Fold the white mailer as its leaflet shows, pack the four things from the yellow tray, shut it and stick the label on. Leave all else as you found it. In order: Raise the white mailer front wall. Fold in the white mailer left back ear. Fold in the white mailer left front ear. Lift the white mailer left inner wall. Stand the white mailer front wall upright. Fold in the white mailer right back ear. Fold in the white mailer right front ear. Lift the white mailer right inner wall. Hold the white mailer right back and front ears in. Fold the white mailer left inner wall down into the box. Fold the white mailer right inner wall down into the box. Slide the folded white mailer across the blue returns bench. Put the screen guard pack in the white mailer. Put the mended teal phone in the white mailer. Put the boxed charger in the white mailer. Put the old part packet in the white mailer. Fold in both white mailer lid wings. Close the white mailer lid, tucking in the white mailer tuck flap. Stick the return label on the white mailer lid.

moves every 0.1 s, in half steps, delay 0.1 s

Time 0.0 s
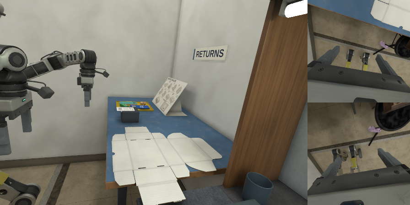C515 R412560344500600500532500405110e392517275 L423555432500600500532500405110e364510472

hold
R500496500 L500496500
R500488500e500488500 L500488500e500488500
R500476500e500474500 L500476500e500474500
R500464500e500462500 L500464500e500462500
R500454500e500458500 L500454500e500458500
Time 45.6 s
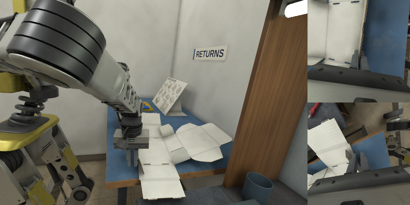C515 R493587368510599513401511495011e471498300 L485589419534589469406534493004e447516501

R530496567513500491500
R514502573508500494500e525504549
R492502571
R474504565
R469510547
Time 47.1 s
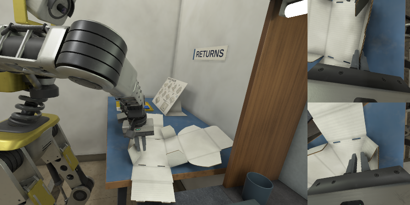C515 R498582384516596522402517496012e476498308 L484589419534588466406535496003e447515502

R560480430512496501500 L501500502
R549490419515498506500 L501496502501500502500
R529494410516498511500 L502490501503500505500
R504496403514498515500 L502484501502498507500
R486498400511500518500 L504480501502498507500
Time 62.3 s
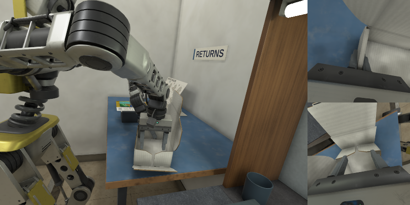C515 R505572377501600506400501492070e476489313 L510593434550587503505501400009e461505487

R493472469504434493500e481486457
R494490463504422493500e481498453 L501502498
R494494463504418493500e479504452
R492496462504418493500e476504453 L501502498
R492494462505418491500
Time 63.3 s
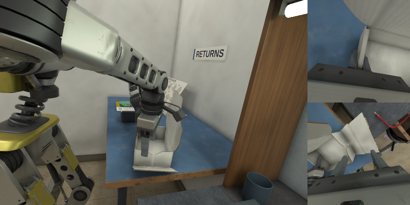C515 R501565356501598518488518402070e462492287 L510593433550587503505500400009e461505487

R521528408511478497500e454522451
R522540411511492499500
R521550423508498500500
R513562456
R505564489502500499500
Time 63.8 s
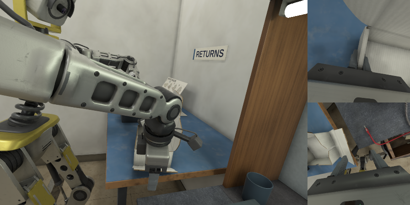C515 R506575334499596526504526404070e453499279 L510593433550587503505500400009e461505487

R500536521502500499500
R499496539
R497464551
R497452553496500501500e524472524
R498452556487500500500
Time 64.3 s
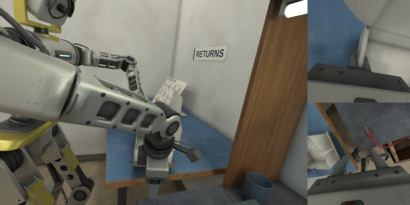C515 R506576342499596528504528404070e457498282 L510593433550587503505500400009e461505487

R498456558482500499500
R497460560477500500500
R497466560475500499500
R496474562477500500500
R497482560480500498500
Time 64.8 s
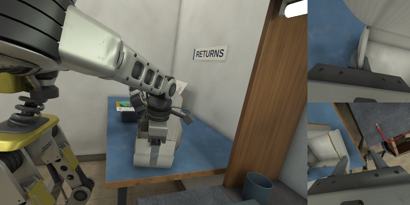C515 R505566358500600509504509400070e469489297 L510593433550587503505500400009e461505487

R498494558486500498500
R498504558
R499518554499500496500
R502528551499500489500
R506538542501500484500e515504536
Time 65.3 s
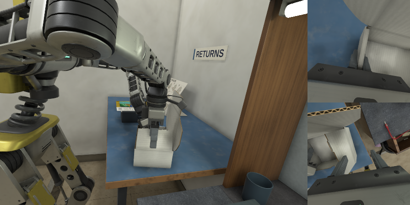C515 R505566373503600500504500400070e476488311 L510593433550587503505500400009e461505487

R509546534501500475500
R512552524501500469500
R514556517501500467500
R521556508501500461500
R524552503502500457500
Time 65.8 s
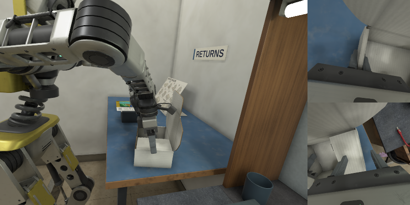C515 R508579380528596501504500400070e479492318 L510593433550587503505500400009e461505487

R521544498502500465500
R517538492502500478500
R514534487500500487500
R510530486500500494500
R507518492
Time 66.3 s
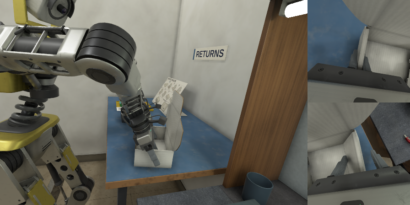C515 R512589379549587503505500400070e479499319 L510593433550587503505500400009e461505487

R504508495
hold
hold
R502500499498500499460
R502500499498500499460
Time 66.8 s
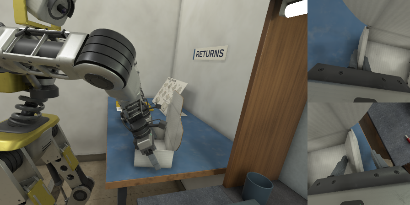C515 R512591378550587503505500400059e479500319 L510593433550587503505500400009e461505487

R501500498498502499460
R502502492498502499475
hold
R502504494
hold
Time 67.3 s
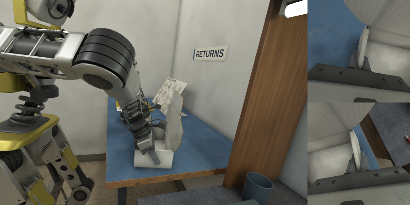C515 R512591378550587503505501400009e479500319 L510593433550587503505500400009e461505487

hold
R500506500 L499504502
R500512500500502500497 L499506502
R500518500 L499508502
R500524500 L499510502
R500530500 L499512502
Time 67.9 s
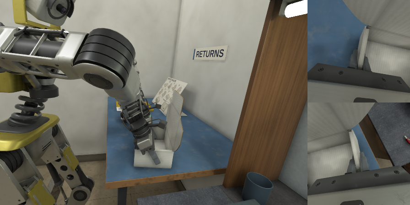C515 R512591378550586503505500400009e479500319 L510593433550587503505500400009e461505487

R500536500499500502504 L499516502
R500536500
hold
hold
hold
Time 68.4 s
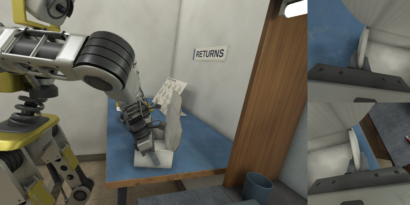C515 R513592378550586502505500400009e480501320 L510593433550587503505500400009e461505487

hold
hold
R501510502499500502506 L499502504
R504496507 L499488510500498500500
R517488526501496502500 L504480528500494500500
R529482542500492500500 L510476543500492500500
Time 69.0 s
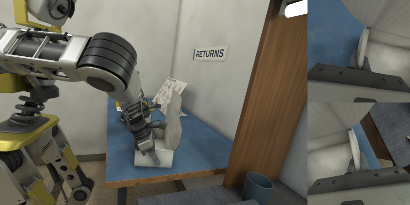C515 R514591381550587504507501400009e480501321 L511592436549587504507501400009e460504489

R529488542498492499500 L510486543500492500500
R523496534498494499500 L509494534500494500500
R513500519 L503498520500496500500
hold
hold
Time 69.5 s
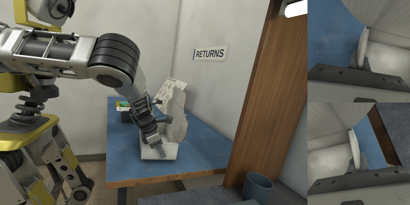C515 R519589388550587507512501401009e481500326 L512590443549587507512501401009e457503493

R502502499
hold
B500500501
B501500503
B503500505
L500500500 B505500507
B507500509
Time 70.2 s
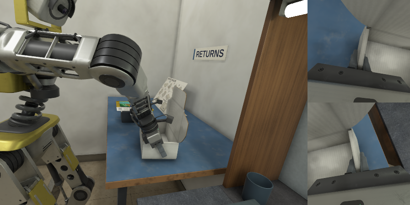C515 R520590390549587508514501401009e483500328 L513590445549587508514501401009e457503493

B508500511
B508500512
B509500513
B509500514
B510500515
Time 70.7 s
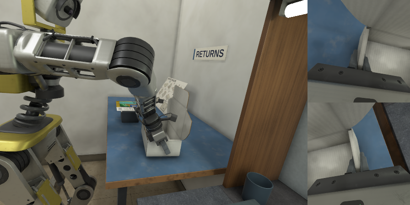C515 R524590396549587510518501402009e490500332 L515590450549587510518501402009e457503497

B510500516
B511500516
B511501516
B510501515
B510500514
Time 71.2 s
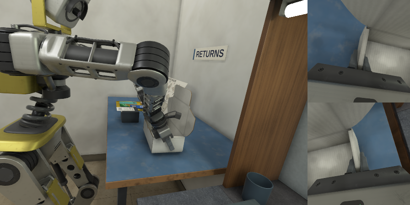C515 R529590405548587512524501403009e499500339 L517590459548587513524501403009e456503501

B509500513
B508500512
B507500511
B506500509
B505500507
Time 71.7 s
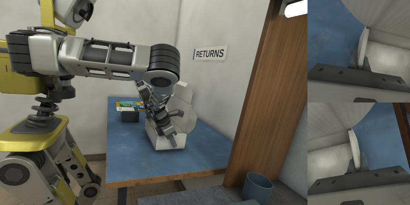C515 R533590411548587514528501404009e505500344 L518590464547587515528501404009e456503505

B503500505
B502500503
hold
hold
hold
R500500500500500500500 L500500500500500500500
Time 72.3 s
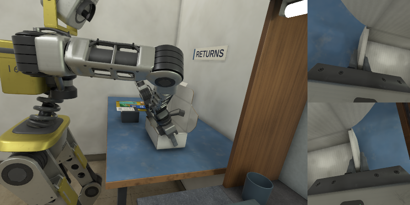C515 R534590413548587515529501404009e507500346 L518590466547587515529501404009e455503505

R500500500 L500500500
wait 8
R500500500500500500500 L500500500
hold
hold
hold
hold
B500500498
B500500486
B500500468
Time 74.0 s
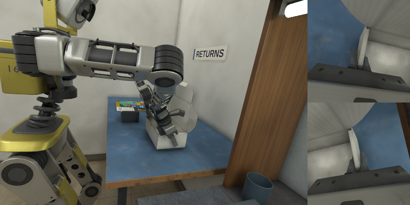C515 R534590412548587515529501404009e506500344 L518590465547587515529501404009e457503505

R501500496 L501498496 B500500452
B500500443
B500500443
L500500500 B500500452
B500500468
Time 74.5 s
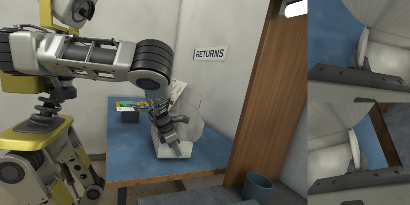C515 R535590386550587506509501400009e495500325 L530590441549587506509501400009e477503493

R499500502 L499500502 B500500486
R499500504 L499500504
hold
hold
hold
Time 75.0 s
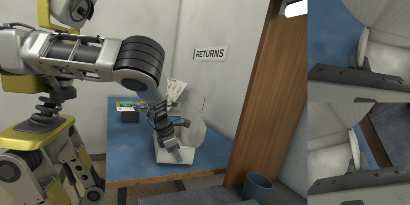C515 R534590384550587504507501400009e493500324 L531590439549587504507501400009e479503491

R498500514 L498500514
R497500530 L495500532500498500500
R497500551498498499500 L491498552
R495500565498496499500 L487498565498496499500
R496500572 L485498573e448508557
